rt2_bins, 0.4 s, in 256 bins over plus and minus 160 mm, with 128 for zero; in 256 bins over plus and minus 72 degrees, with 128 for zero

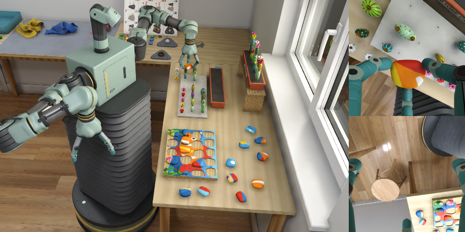R 279 -358 262, 0 0 -100, 17 99 0, 142, tips 0 -82 147, 71 41 147, -71 41 147. L 150 571 137, 0 1 -100, 100 5 0, 53, tips 0 34 146, 30 -17 146, -30 -17 146. Base. Camera 1037 -974 1181, -42 66 -63, 83 55 2

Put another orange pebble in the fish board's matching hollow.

0 128 128 128 128 128 128 0 128 128 128 128 128 128 128 128 128 180 58 133 128 128 121 187 128 128 128 128 128 129 128 129 129 128 128 128
